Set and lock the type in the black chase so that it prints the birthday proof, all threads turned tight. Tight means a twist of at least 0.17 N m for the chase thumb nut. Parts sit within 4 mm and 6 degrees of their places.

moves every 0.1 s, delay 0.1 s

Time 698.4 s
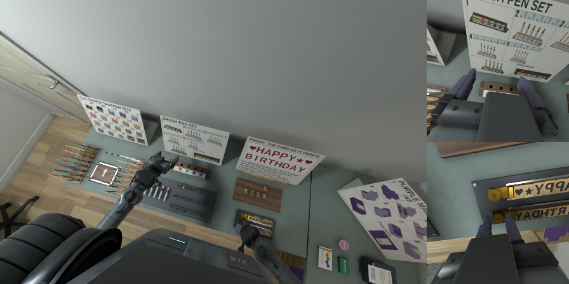C572 R541744197500600500599500489033e590629149 L437697294517574565597500474094e389626181

R500500501499444500500
R500500500500445500500
R500500500500445500500
R500500500499445500500
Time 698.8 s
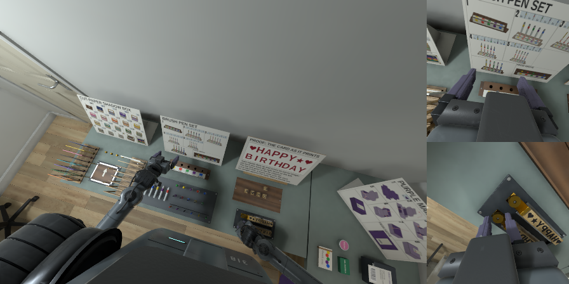C572 R541744197500600501573500568033e600629162 L437697294517574565597500474094e389626181

R499500501499444500500e513500530
R499500500500444500500
R500500500500445500500
R500500500499445500500
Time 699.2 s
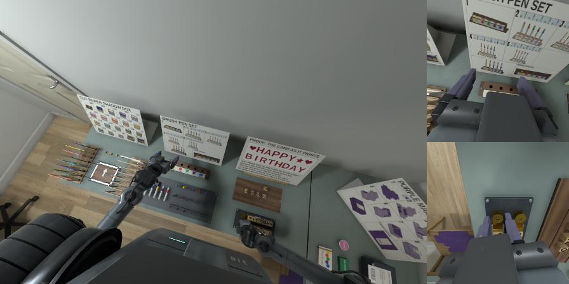C572 R541744197500600501496500600033e605629174 L437697294517574565597500474094e389626181

R500500501499444500500
R500500500500444501500
R500500500500445501500
R500500500500445500500
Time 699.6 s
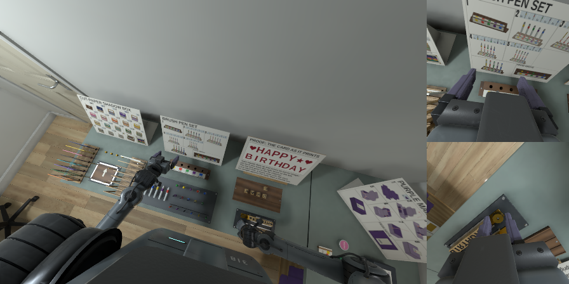C572 R542744197500600500422500563033e608628186 L437697294517574565597500474094e389626181

R499500501500444500500e499500535
R499500500499444500500
R500500501500445500500
R500500499500445500500e495498527
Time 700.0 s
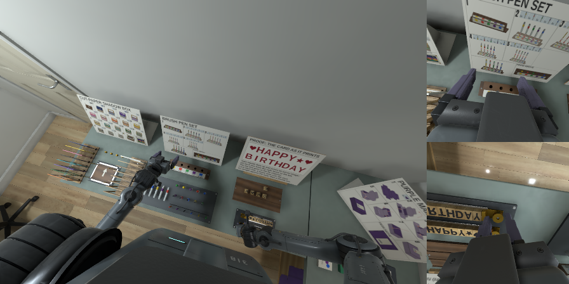C572 R541744197500600500402500482033e608628201 L437696294517574565597500474094e389626181

R500501500500445499500e496500515
R500504500499450499500e497502504
R500508499499459500500e497504497
R500508500500476500500e497504496
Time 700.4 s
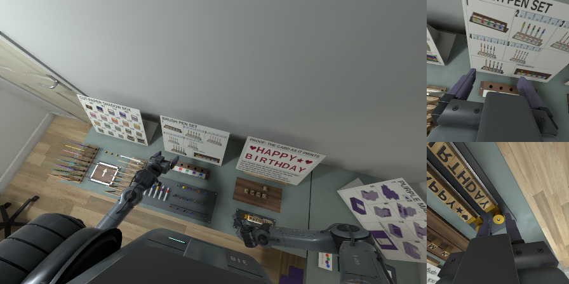C572 R541745197500600500443500418033e606628209 L437696294517574565597500474094e389626181

R500506500500492500482
hold
hold
hold
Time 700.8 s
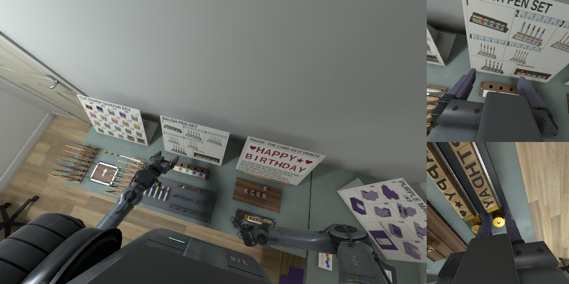C572 R543747198500600500455500411033e607629208 L439697295518574565597500474094e390627182

hold
R500500501
hold
hold
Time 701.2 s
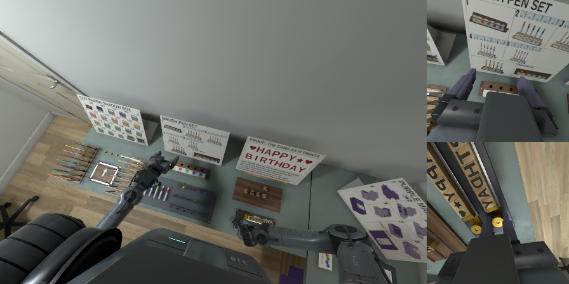C572 R543747197500600500455500411023e607629208 L439697295518574565597500474094e390627182

hold
R500500501500500500490
R501500501
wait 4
R501500501500518500500
R501500501500538500500
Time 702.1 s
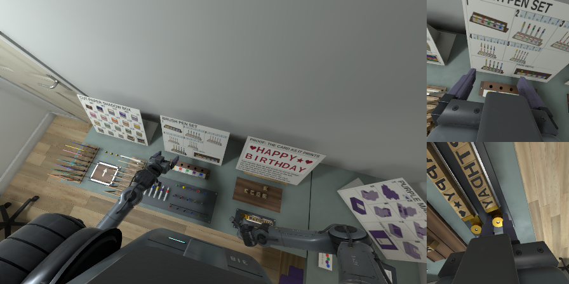C572 R543747197500600500452500412023e607629208 L439697295518574565597500474094e390627182

R501500501501549500500
R501500501501554500500
R501500501500556500500
R501500501500557500500
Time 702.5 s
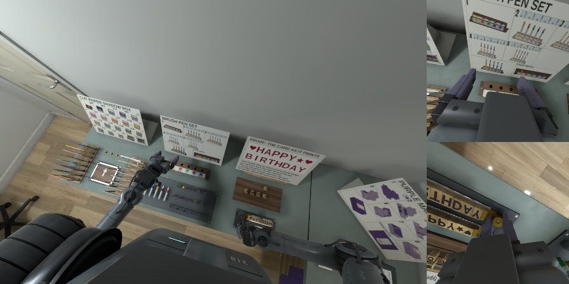C572 R543747197500600500404500470023e609630196 L439697294518574565596500474094e390627182

R501500501500557500500
R501500501501557500500
R501500500501557499500
R501500500500557500500
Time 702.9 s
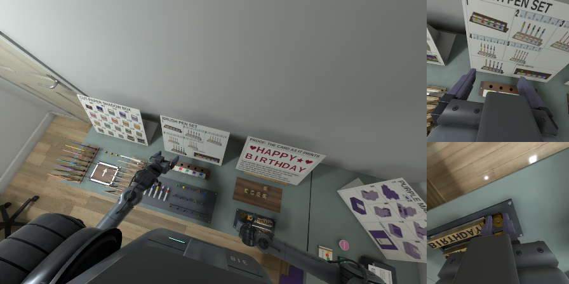C572 R543747198500600500411500545023e608630182 L439697294518574565596500474094e390627182

R501500500500557500500
R501500500500557500500
R501500500500557499500
R501500500500556499500
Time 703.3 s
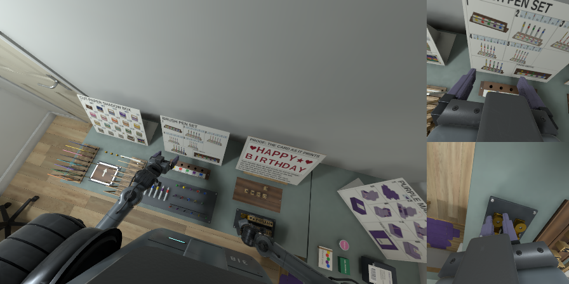C572 R543747198499600500478500597023e604630169 L439697295518574565596500474094e390627182

R500500500500557500500
R500500500500557500500
R500500500500557500500
R500500500500556500500
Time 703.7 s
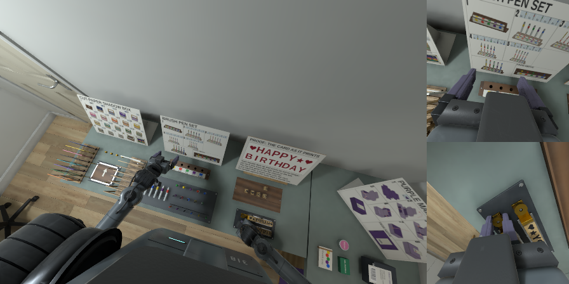C572 R543747198500600500569500573023e595631156 L439697295518574565597500474094e390627182

R500500500500556500500
R500500500500557500500
R500500500500557500500
R500500500500557500500
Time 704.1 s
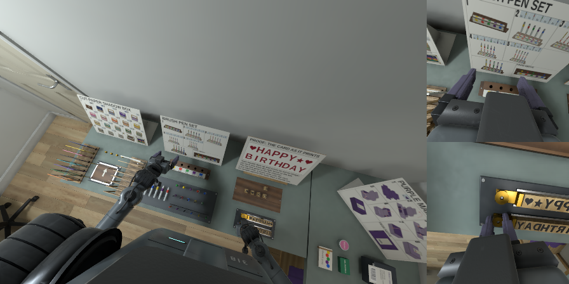C572 R543747198500600500600500494023e581630143 L439697295518574565597500474094e390627182

R500500500500556499500
R500500500500556499500
R500500500500557500500
R500500500500558500500e443496497
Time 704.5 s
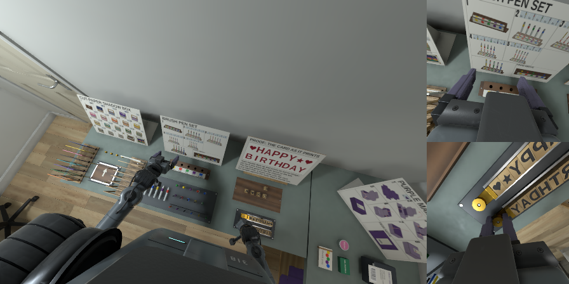C572 R543747198500600500560500420023e560629135 L439697295518574565597500474094e390627182

R500500500500558500500
R500500499499556500490
R499500499499551499500
R500500499500542499500e466497511
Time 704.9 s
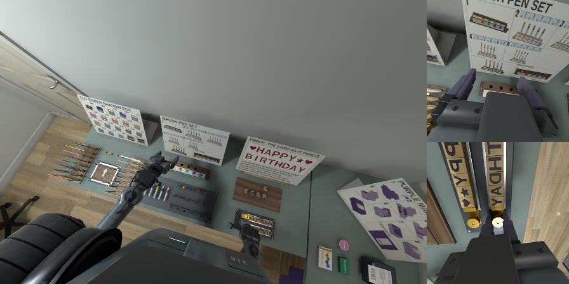C572 R542747197499600500479500402023e532627135 L437697294517574565597500474094e389627181

R500500499500525499500
R501500498
R500500498499501500500
hold
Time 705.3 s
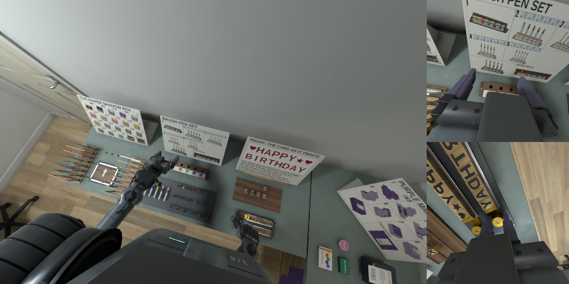C572 R542747197500600501450501414024e522626138 L437697294517574565597500474094e389627181

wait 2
R500500498500499500510
R500500498500499500505
hold
R500500499
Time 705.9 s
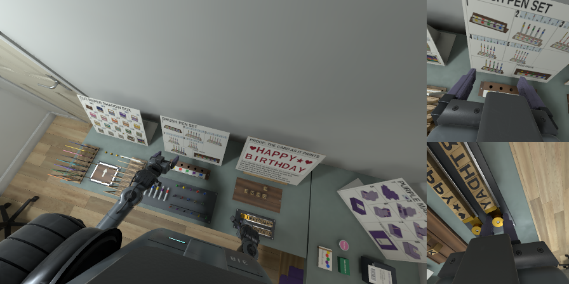C572 R542747197500600501449501414026e522626138 L437697294517574565597500474094e389627181

R500494502
R500482501e501492491
R503473501500497500540e503488486
R508469501500494500540e506488484
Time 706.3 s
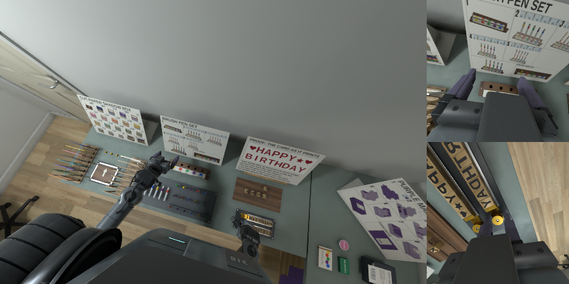C572 R542744197500600500450500414029e522624136 L437697294517574565597500474094e389626181

R515462501500489500540
R521450501500485500540
R521450501500485500540
R515463500500488500540
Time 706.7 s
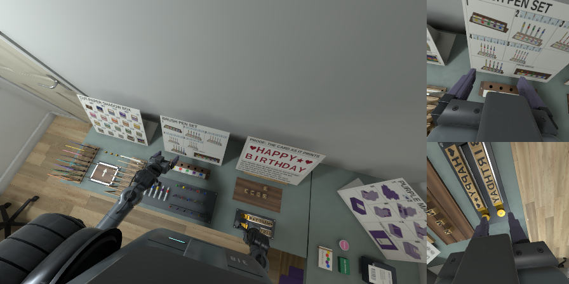C572 R550726198500600500463500407052e528617128 L439697295518574565596500474094e390627182

R509479500500493500528
Re503498498
R501499501500499500500
hold
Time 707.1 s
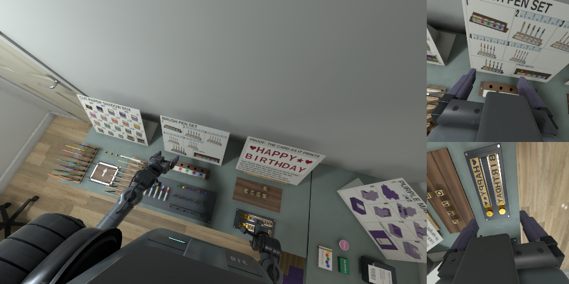C572 R554715198500600500474500404094e529613124 L439697295518574565597500474094e390627182

hold
hold
hold
hold
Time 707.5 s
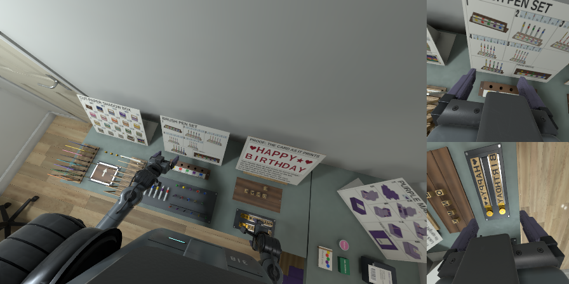C572 R554715198500600500474500403094e530613124 L439697295518574565597500474094e390627182

hold
hold
hold
hold
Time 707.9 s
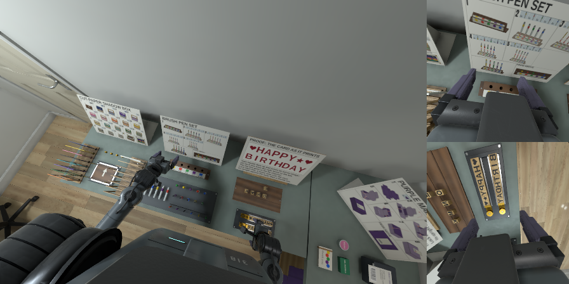C572 R554715198500600500474500403094e530613124 L439697295518574565597500474094e390627182

done
